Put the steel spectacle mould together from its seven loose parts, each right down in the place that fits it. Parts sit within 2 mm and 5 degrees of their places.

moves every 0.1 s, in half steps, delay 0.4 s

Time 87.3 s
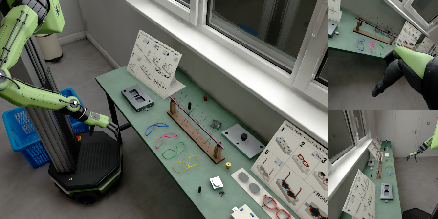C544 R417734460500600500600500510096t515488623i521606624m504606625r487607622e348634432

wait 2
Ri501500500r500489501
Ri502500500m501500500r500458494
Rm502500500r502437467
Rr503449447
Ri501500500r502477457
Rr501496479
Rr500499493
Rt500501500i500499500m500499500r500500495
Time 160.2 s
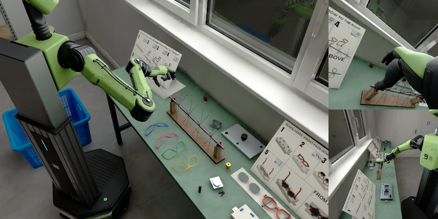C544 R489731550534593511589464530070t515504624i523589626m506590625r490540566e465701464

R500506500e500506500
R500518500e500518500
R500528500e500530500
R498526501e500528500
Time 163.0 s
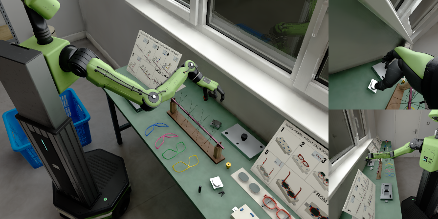C544 R555746527522596485585473455070t515504624i523589626m506590625r490540566e471712490

R496548465506524521500
R489550476503514520500
R488548484502506516500
R489542493500496510500
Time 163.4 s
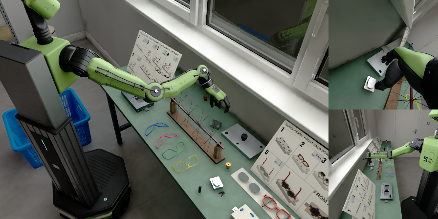C544 R560755517505599486576487437070t515504624i523589626m506590625r490540566e474709499

R493530498499490506500
R497516500e497506500
hold
R500502500
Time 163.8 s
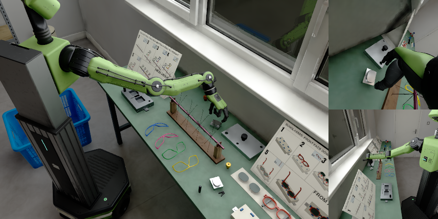C544 R558765513491599489571499430070t515504624i523589626m506590625r490540566e475706507

R502496499500500500500
hold
hold
hold
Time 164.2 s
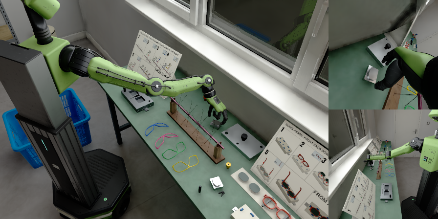C544 R557768513490599488574500433070t515504624i523589626m506590625r490540566e475707508

hold
R502518506502492499500
R504534512502484499500
R503548513502480499500
R501548512502480499500t500504500i500497500m500496500
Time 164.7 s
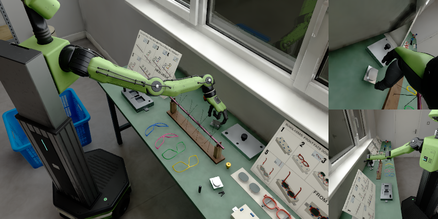C544 R557768513490599488574500433070t515504624i523589626m506590625r490540566e475707508

R501540507502484499500i500499500m500498500
R501526502502490499500t500512500i500495500m500494500r500500498
R500514500t500502500i500499500m500499500r499500500
Rt500510500i500494500m500494500r500500498
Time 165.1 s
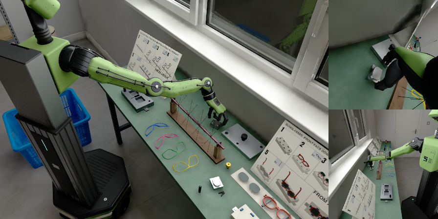C544 R558774514491599488580500440070t515504624i523589626m506590625r490540566e474709509

Rt500496500i500499500m501500500r500500501
Rt500502500i500497500m500496500
Rt500498500i500495500m500495500
Rt500499500i500495500m500495500
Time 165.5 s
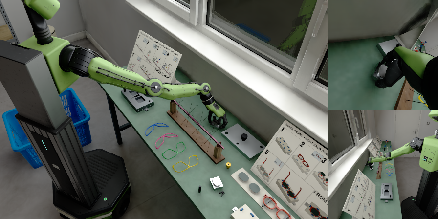C544 R558780515493599488585500447058t515512625i523585626m506585625r490540565e473710510

Ri500495500m501500500
Rt500507499i500498499m500498499
Rt501517498i499494499m500493499r500500497
Rt502526495i499489498m499488497
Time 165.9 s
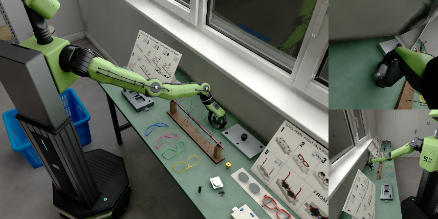C544 R558780515493599488585500447053t515513625i523581626m506581625r490540566e473710510

Rt502525495i499488498r500500497
Rt502526495i499485498m499486497r500500497
hold
Rr500500497
Rt502526494i499486498m500487497r500501497
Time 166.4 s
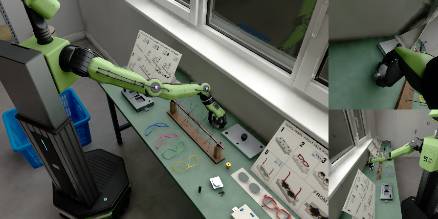C544 R558781515493599488585500447049t515516624i523579625m506579625r490540563e473710510

hold
Rr500501497
R498494501
R500484500e499488498
R500470500r500501499e500472500
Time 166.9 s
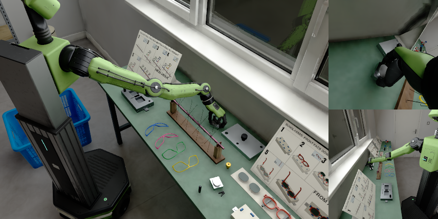C544 R558781515493599488585500447048t515515624i523579625m506578625r490540559e473710510

R500456500e500458500
R498444501e500456497
R498436501e502452496
R500436500e502452496
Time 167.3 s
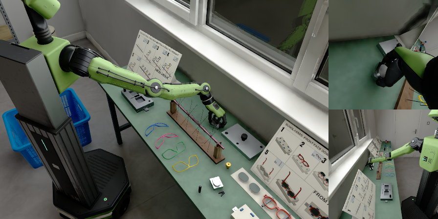C544 R558780515492599488585500447048t515515624i523579625m506579625r490541557e473710510

R499444498e500452497
R497448500e500454500
R497446500e500454500
R498446501e500454500
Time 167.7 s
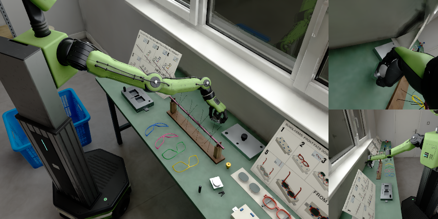C544 R558770515493599488585500447048t515515624i523579625m506579625r490542556e473701509

R497448500e500452500
R497446500e500454500
R497448500e500454500
R498448501e500454500
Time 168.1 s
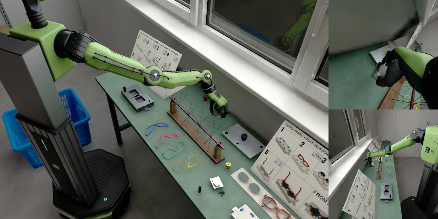C544 R558759515493599488584500446048t515515624i523579625m506579625r490542556e473690509

R497448500e500454500
R498448501e500452500
R499446498e502452499
R497446500e500452500
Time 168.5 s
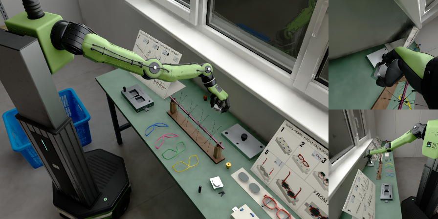C544 R558749515493599488584499446048t515515624i523579625m506579625r490542556e473680509

R497448500e500454500
R497452500e500454500
R497458500e500454503
R497468500e500464503
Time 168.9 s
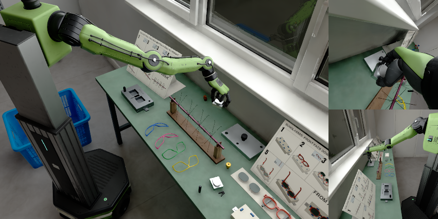C544 R558739515493599488584500446048t515515624i523579625m506579625r490542556e473670509

R498480501e500480503
hold
hold
Rt500526495r500501500
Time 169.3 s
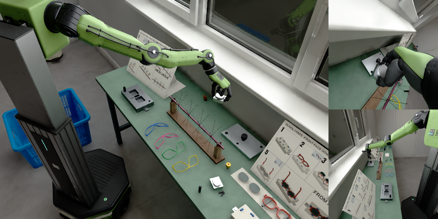C544 R558730515493599488585500447048t515515624i523579625m506579625r490542556e473661509

hold
hold
R500466500500510500500
R500438500500520500500
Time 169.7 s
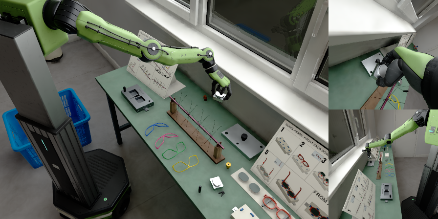C544 R558729515493599488585500447048t515515624i523579625m506579625r490542556e473658510

R502410499500528497500t502527494i499487498
R494406492498530494500
R487430480493524488500
R476470466488518481500
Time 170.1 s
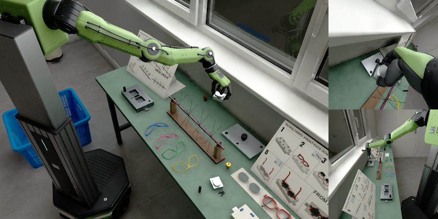C544 R558727515492599488583500445049t514515625i523578625m506578625r490543556e473658509

R464502460484510477500
R453512463486506475500
R443518469489502476500
R436518474490500477500
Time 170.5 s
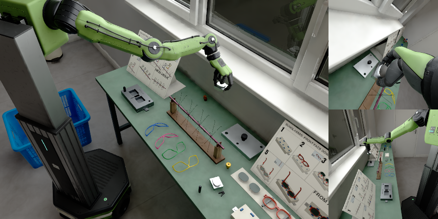C544 R558711513495599488571495430048t514515625i524578625m506578625r490543556e474656505

R433518476492498483500t503527494
R434514480495496487500
R442512484497496490500
R453510488499496493500
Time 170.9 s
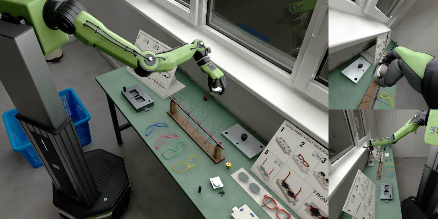C544 R550713505511597478565476428048t514515625i524578625m506578625r490543556e469663489

R472504494
R490498500500500500500
R500496503
hold
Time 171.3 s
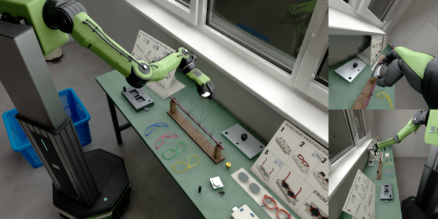C544 R537717500523594474563465431048t514515625i524578625m506578625r490543556e463664474

hold
hold
R497496502
hold
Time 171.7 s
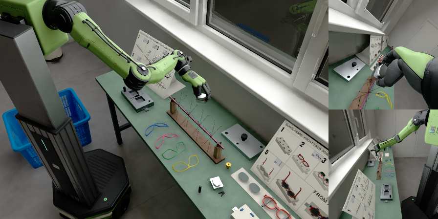C544 R534717499525593474563464431048t514515625i524578625m506578625r490543556e462664471

R497496502
hold
hold
hold
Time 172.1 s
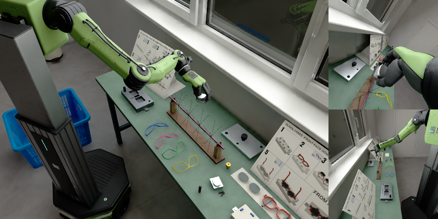C544 R533718499524593474563464431048t514515625i524578625m506578625r490543556e462664472

B499500504
B498500515
B496500531
R498494504t504527494 B493500547
R496494505 B491500559
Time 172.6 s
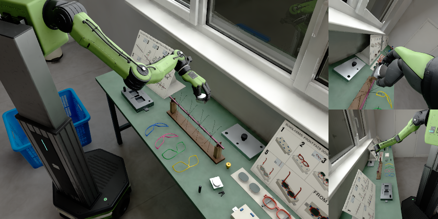C544 R533718500524593474563464431048t514515625i524578625m506578625r490543556e462664472

R496494505 B489499568
B489499573
B488499574
B489499570
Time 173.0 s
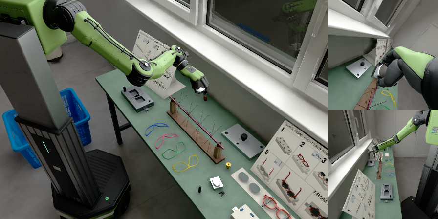C544 R532718515527593476569464438048t515515625i524578625m506578625r490543556e464664479

B490499563
R497496500t501527494 B492500551
B494500538
R499498498 B497500522
